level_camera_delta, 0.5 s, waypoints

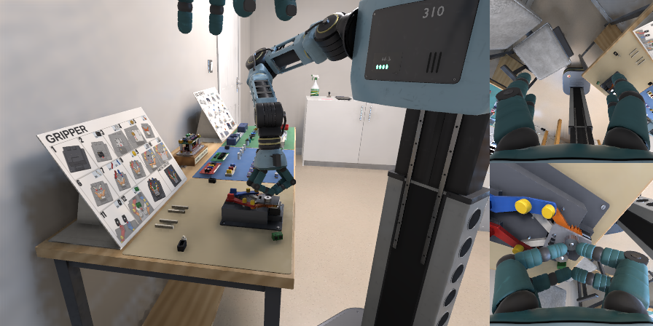R 74 340 687, 6 98 -19, 95 0 31, 9, tips 19 -13 109, 19 13 109, -19 7 106, -19 -7 106. L -17 -46 294, 0 100 0, -50 0 87, 112, tips 19 66 131, 19 -66 131, -19 -66 131, -19 66 131. Base. Camera 401, 0 33 94, 100 0 0

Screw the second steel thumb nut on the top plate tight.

R476501507499641501491t500504498i500493496m500499499r500501499 L500500500500500500500 B500500500
